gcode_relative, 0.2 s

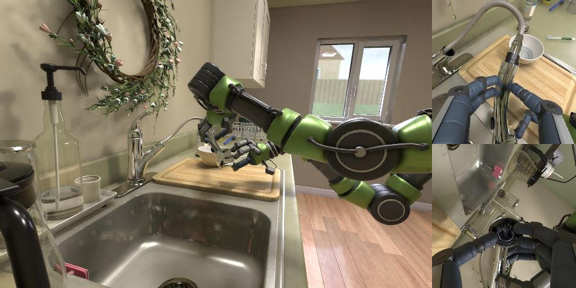R 740 -22 301, 64 77 -5, -46 44 77, 26, tips 0 -18 129, 12 22 131, -12 27 131. L 818 -64 355, 47 -53 -71, -74 -67 0, 20, tips 0 19 145, 12 -17 146, -12 -19 146. Camera 538 607 468, 36 -91 -18, -93 -37 4

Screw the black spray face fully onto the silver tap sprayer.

T1 G91 G1 X-0.7 Y0.6 Z0.2 A15.0 B18.2 C0.8 S10.9
T2 G91 G1 X0.0 Y0.0 Z0.0 A0.0 B0.0 C0.0 S5.4
